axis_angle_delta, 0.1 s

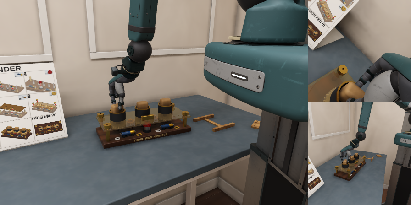R 345 -389 124, 5 3 -100, 50 -87 0, 13, tips 15 27 124, 15 64 125, 6 45 63. Base. Camera 325 404 385, -14 -94 -31, -99 15 1

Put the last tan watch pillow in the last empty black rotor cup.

position: 0.0 -0.1 -0.4; rotation: 0.20 -0.46 -0.86 1.5; gripper: 0.0; thumb: 0.0 0.7 -0.2; index: 0.1 -0.7 -0.2; middle: 0.0 0.0 0.0
base: 0.0 0.0 0.0
